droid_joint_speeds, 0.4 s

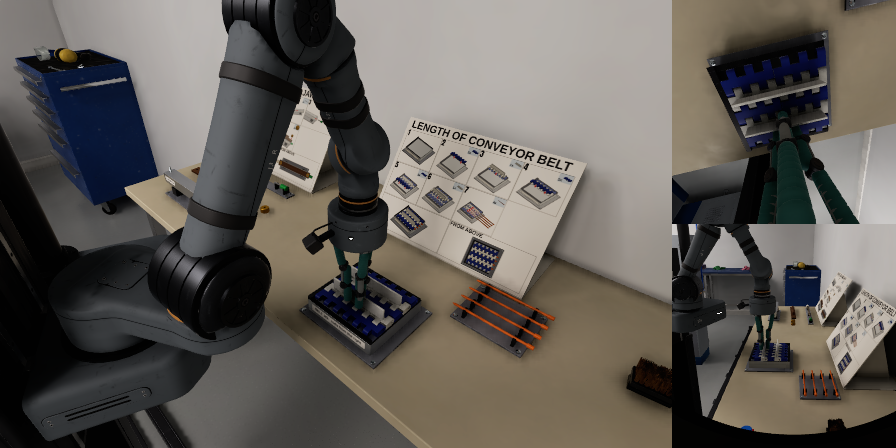R joints 39 -67 21 131 -9 32 -32, 427 32 66, 1 -1 -100, 80 -60 1, 17. Torso joints 778. Base. Camera 188 -461 589, 31 78 -55, 93 -38 -1

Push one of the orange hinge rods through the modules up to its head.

[-0.01, 0.01, -0.06, -0.01, -0.02, 0.08, -0.02, 0.84, 0.000, 0.000, 0.000, 0.000]
